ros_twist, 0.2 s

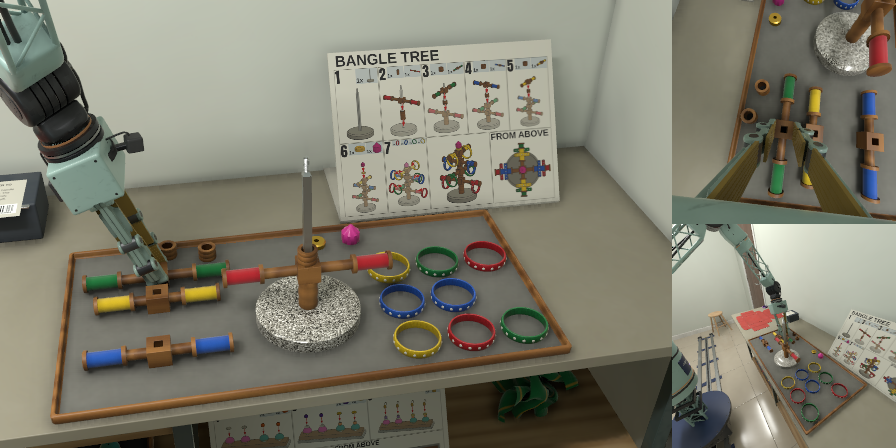R 835 -109 848, 0 -34 -94, -100 -1 0, 33. Camera -222 -197 1642, 80 -16 -57, -19 -98 1

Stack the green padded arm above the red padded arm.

twist: {linear: {x: 0.000, y: 0.000, z: 0.013}, angular: {x: 0.00, y: 0.00, z: 0.00}}
gripper: {position: 0.024}
